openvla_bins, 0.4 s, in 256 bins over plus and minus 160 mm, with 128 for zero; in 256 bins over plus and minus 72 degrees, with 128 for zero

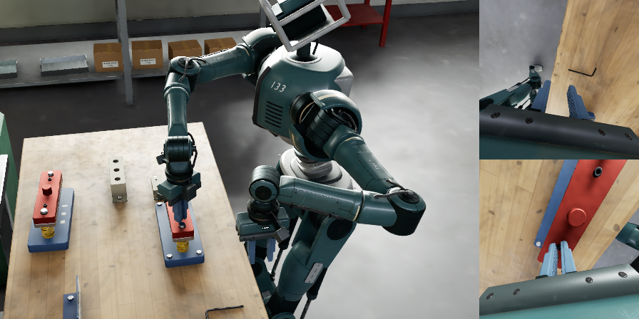R -154 146 1631, -3 82 57, 64 -42 64, 9. L 48 222 1436, -2 82 57, -98 11 -19, 32. Base. Camera 1154, 2 -83 -56

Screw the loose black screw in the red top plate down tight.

128 127 128 128 128 128 55 128 128 128 128 128 128 73 128 128 128
